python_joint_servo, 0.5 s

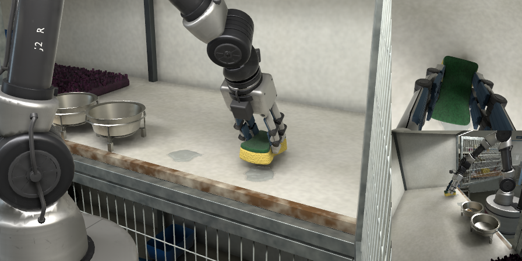R joints 31 7 127 -134 -25 -73, 460 -162 60, 54 4 -84, 7 -100 0, 46. Torso joints 377. Camera -411 -624 433, 76 55 -34, 57 -82 -3
arm.servo_j([0.534, 0.120, 2.221, -2.333, -0.442, -1.280])
arm.gripper.move(0.046)
torso.move(0.377)

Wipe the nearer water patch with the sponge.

arm.servo_j([0.783, 0.136, 2.212, -2.300, -0.516, -1.443])
arm.gripper.move(0.044)
